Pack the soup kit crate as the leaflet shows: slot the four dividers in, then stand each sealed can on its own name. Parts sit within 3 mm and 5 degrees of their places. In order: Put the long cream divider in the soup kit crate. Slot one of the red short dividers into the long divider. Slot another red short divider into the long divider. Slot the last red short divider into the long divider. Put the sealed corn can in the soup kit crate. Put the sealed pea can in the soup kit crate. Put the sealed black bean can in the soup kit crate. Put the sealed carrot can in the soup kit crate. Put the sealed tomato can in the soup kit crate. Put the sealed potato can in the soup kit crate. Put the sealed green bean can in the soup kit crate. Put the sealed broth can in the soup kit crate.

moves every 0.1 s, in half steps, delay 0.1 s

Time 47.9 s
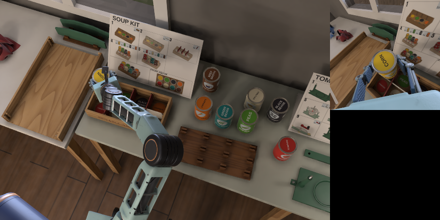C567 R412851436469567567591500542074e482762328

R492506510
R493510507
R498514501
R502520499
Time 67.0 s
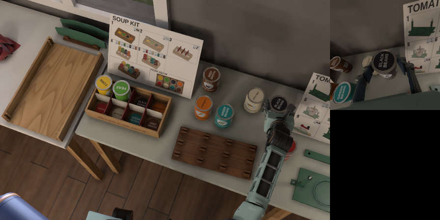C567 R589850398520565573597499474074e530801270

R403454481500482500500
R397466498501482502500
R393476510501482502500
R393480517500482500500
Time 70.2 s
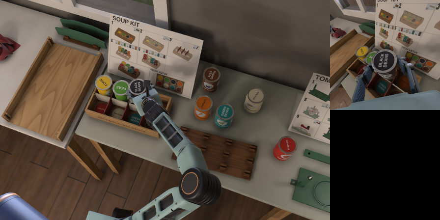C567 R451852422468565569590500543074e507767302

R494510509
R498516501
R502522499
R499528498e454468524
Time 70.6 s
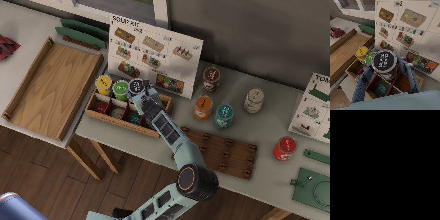C567 R450855424468565569590500543074e505766306

R498538497498500501500e415446538
R497542495e406450547
R503538501e431474544
R502540499e461496539
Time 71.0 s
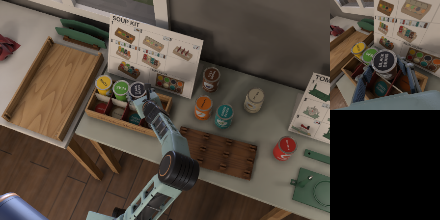C567 R450864424467565569590501543074e488757316

R502534499e480506528
R500526500e489508520
R501514497e493504512
R501504497e498502504
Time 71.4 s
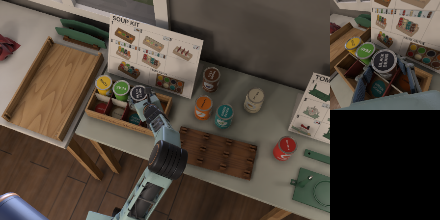C567 R450870424467565569590500543074e485758320

Re503502501
hold
R500498500500500500500
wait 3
R500500500500500500523
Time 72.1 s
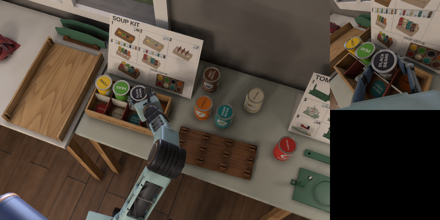C567 R450870424467565569590500543074e484757320

hold
hold
hold
hold
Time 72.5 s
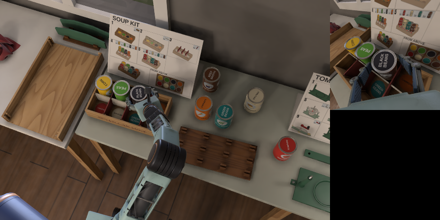C567 R450870424467565569590500543097e484757320

hold
R500498500
R507478488
R514454474499502498500
R520450469497516499500
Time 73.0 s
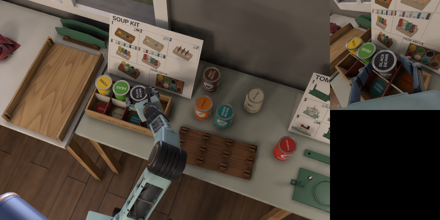C567 R451867423468565569590500543097e485756319

R525464476497534499500
R530476484497544499500
R550478485499552498500
R561482487499552498500
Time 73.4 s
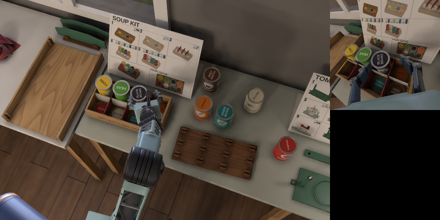C567 R458859418486566574598500518097e470745312

R549488491499542498500
R537496494497530499500
R533500495497526499500
R531500496499526498500
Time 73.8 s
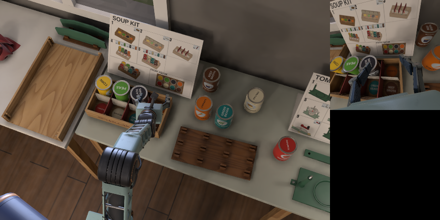C567 R468857416507567574599500490097e454740311

R529500497499526498500
R535500495497530499500
R542500494497532499500
R540500495499532498500
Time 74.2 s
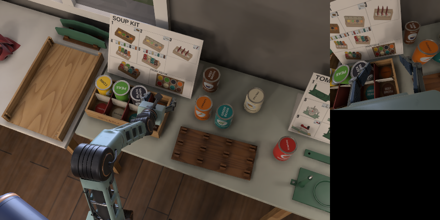C567 R475857414522568570595501470097e437741314

R552504494499540498500
R565504492499552498500
R571502491499558498500
R575504490499560498500
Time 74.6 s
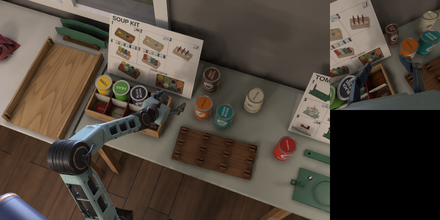C567 R487857413543568559581500441097e419748320

R574508488497560499500
R573508489497558499500e497542548
R570506489498556501500e520534547
R565504489500550500500e533528545
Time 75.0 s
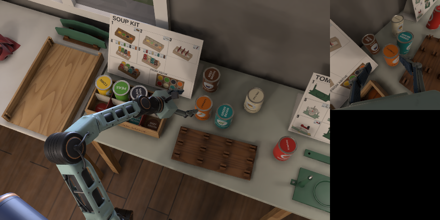C567 R504858410565569531543500410097e413760332

R543504492500534500500e529518531
R517502496500514500500e513508513
hold
hold
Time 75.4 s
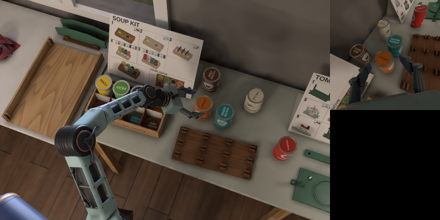C567 R510859409569570521529500404097e417762336

R511518505500490500500
R520538511500484500500e523508516
R527546511500488500500e528514524
R527544511e528520527
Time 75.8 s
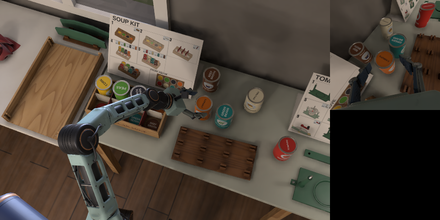C567 R513864411567569525535500406097e419763338

R521536510e523520523
R514526507500500500460e518514516
R508514504500500500460e511506509
R503504501500500500460e504502502
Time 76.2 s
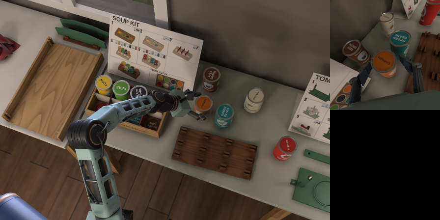C567 R517871413567569526536500407092e424767343

R500500500500498500460
R500500500500498500460
R500500500500500500490
R500496500500500500490
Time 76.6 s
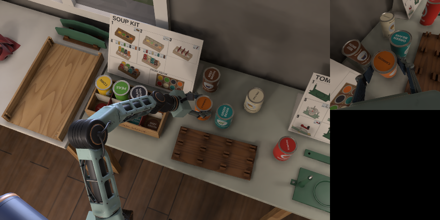C567 R517871413567569526537500407073e425767343

R498472501500494500490e514470478
R496442501500484500500
R484422501501464502500
R468422502501448502500
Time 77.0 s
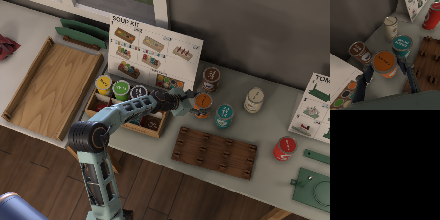C567 R516863413564570532545499411073e427762339

R452430504502442499500
R441438506502442499500
R436452505500442500500
R434466506500440500500
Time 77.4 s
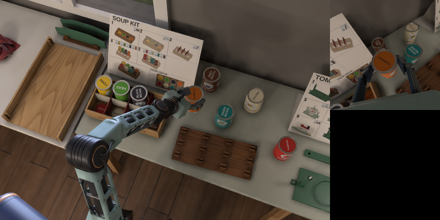C567 R505849414544569557579500438073e431747322

R433482504500442500500
R428494505500440500500
R431502506500440500500
R435508503501440502500
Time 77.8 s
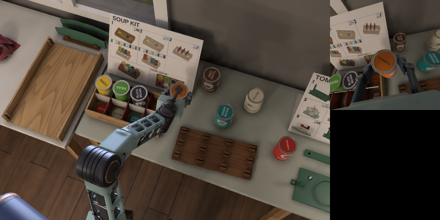C567 R491846415516570570598500479073e441740311

R435508503501440502500
R436508502500440500500
R442512503500442500500
R450516505503448501500
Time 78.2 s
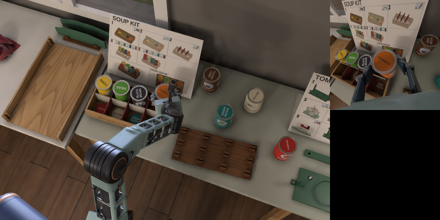C567 R475849415479570568596500529073e446743316

R471510503503466501500
R491502501
hold
hold
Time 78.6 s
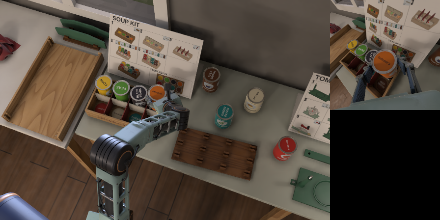C567 R471851415469569565590500543073e448745320

hold
hold
R500496500
hold
R500496500
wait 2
R497500507
R493504512
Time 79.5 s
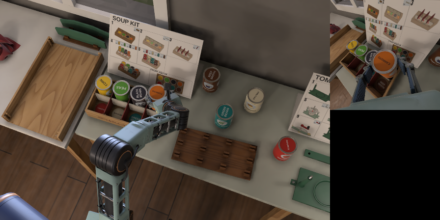C567 R471851416469569565590500543073e448745320

R494510509
R498516501
R503522498
R502526499
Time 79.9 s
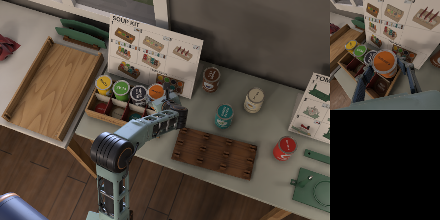C567 R470855417469569565590500543073e449747323

R499534498
R501542497
R502544499
R502542499
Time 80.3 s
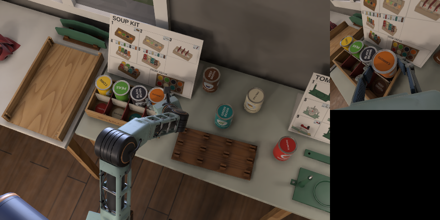C567 R471863417469569565590500543073e450750327

R499534498
R499526498
R501512497
hold
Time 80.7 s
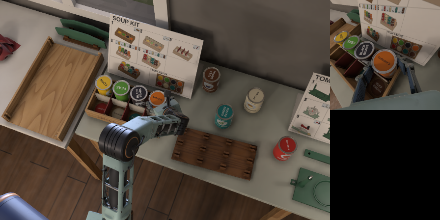C567 R470870417469569566590499543073e451754332

hold
hold
R500498500500500500500
hold
R500498500
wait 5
R500500500500500500523
hold
hold
hold
hold
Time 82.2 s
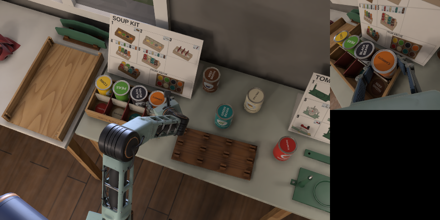C567 R470870417469569566590499543073e451754332

hold
hold
hold
R501494497
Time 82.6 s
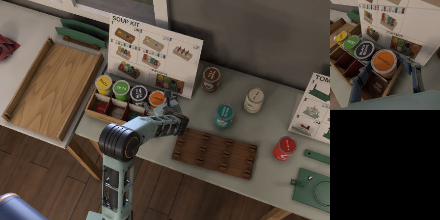C567 R470870417469569566590499543096e451754332

R507470486498500501500
R517450472498504501500
R536454464500516500500
R555468463500528500500
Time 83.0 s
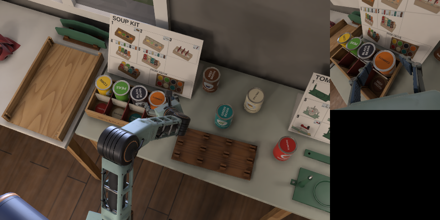C567 R472864414470569566591500542097e451750327

R578484462500534500500
R593492456500532500500
R599498454500530500500
R599500454500530500500
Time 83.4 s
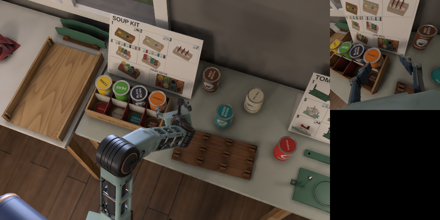C567 R488859405486569571598500520097e453745319

R601500456500530500500e515502497
R599500454500530500500
R601500453500530500500
R599500454500530500500
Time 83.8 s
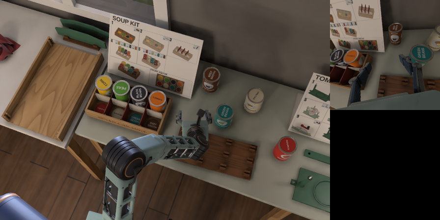C567 R510859395502569573600500498097e457745318

R601500456502530499500
R601500456501528497500
R599502454499528498500
R599502454500530500500e525514512
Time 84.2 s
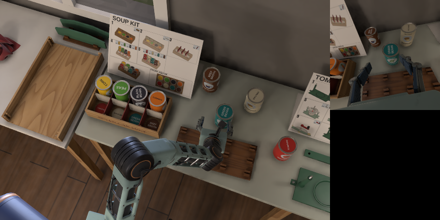C567 R532859385518568571597500476097e463746318

R601500453500530500500e526516514
R601500453502530499500e528518513
R603500452501530497500
R601500453499530498500
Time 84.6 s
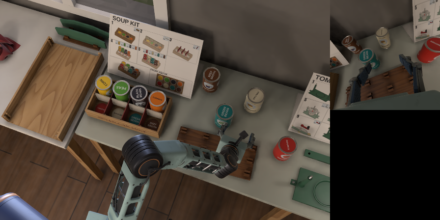C567 R554859375532568566590501456097e469750320

R599500454500528500500
R599502454502528499500
R592502457501528497500
R584500460499526498500
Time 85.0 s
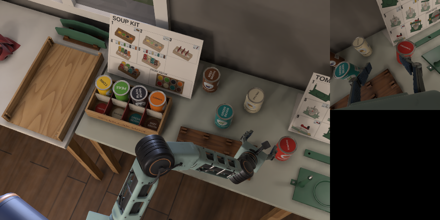C567 R578859364547568557577501436097e479756322

R571500466499522498500e524522510
R554500473501516497500e518518509
R528500488501508497500e509510506
R509498496500504500500
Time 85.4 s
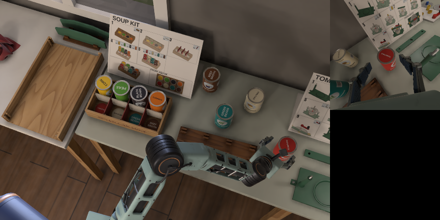C567 R591859358554567550568500426097e483759324

hold
hold
R509520513
R522538526
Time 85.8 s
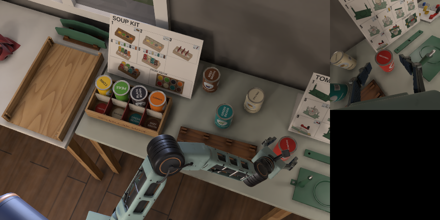C567 R593859357555567549566500425097e484761324

R526546528
R523540523
R518532516
R515526512
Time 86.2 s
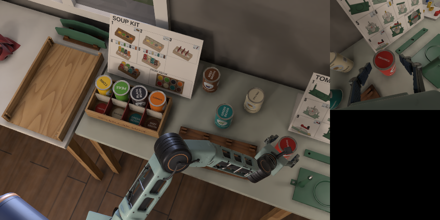C567 R598869363555568549567500425097e490769328

R507514507
hold
hold
R500500500500498500460
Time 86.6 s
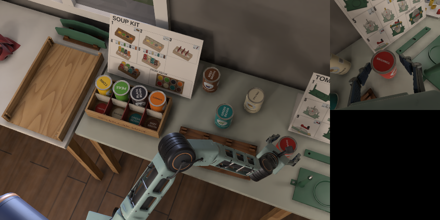C567 R599871364555567549567500425097e491771329

R500500500500498500460
R500500500500500500460
R500500500500502500460
R500500500500500500460
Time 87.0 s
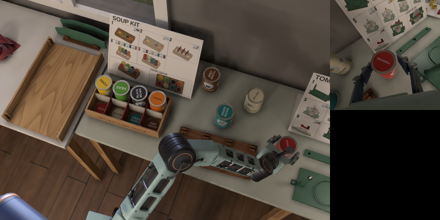C567 R599871364555567550567500426074e491771329

R499500498500500500490
R500496500500500500490
R500470500500498500490
R496438501500494500500e482468484
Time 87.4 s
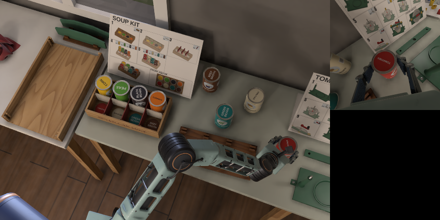C567 R599871364555567549567500426074e491771329

R476412504502486499500
R452406511501480497500
R431414516502478499500
R414430520500478500500
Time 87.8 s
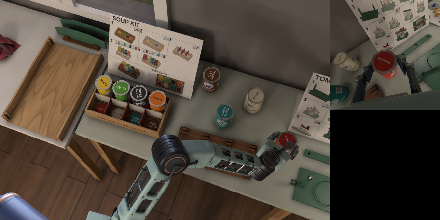C567 R594856365550567554573500432074e485761324

R402446523500478500500
R396458522502478499500e440450468
R392470523502478499500
R392480523500480500500
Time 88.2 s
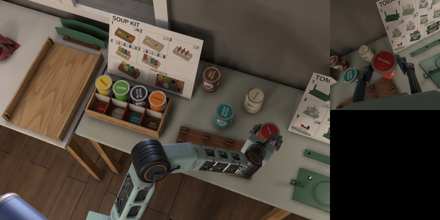C567 R574844369542567561583499444074e472748316

R390488524501480502500
R389492525501478502500
R389498525500478500500
R386500524500480500500
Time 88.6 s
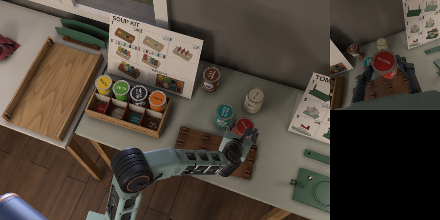C567 R551841374532567567590500457074e462741307

R389502522501480502500
R389502522501480502500
R392502523500480500500
R389502522500480500500
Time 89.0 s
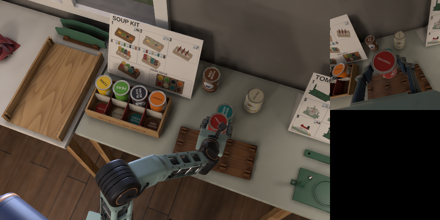C567 R527842379522567571595500470074e454736298

R391502521499480503500
R392502523501480502500
R390500524500480500500
R389500522500480500500
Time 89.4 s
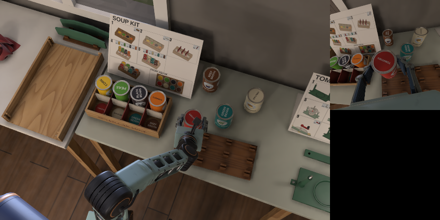C567 R500843385511567573599500486074e448733289

R389500522501480502500
R390502524501480502500
R393504524500482500500
R391504525500482500500
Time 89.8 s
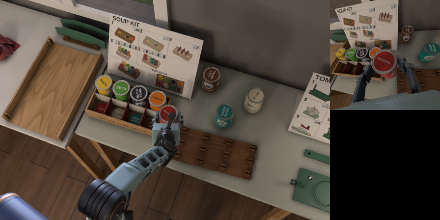C567 R480843390501567574600500498074e446733286

R393502527500480500500
R394504529501480502500
R397504529501480502500
R393504531501480502500
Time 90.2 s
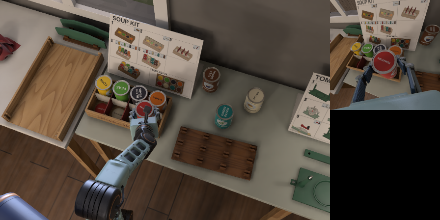C567 R456845396491568573599500512074e444733288

R394506536500480500500
R398506538500482500500
R399506540501482502500e470512542
R400508541503480501500e468514546
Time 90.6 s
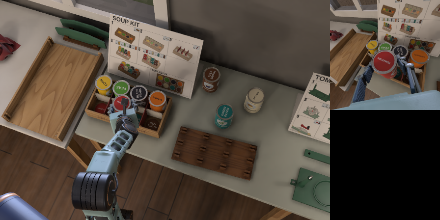C567 R433847404481568571597500526074e440734295

R409510540502482499500
R420508539500486500500
R434506535501486502500
R450506529501490502500
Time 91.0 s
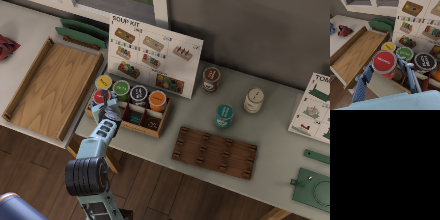C567 R413849413472568568592499538074e434738305

R472504516501494502500
R492498503
hold
hold
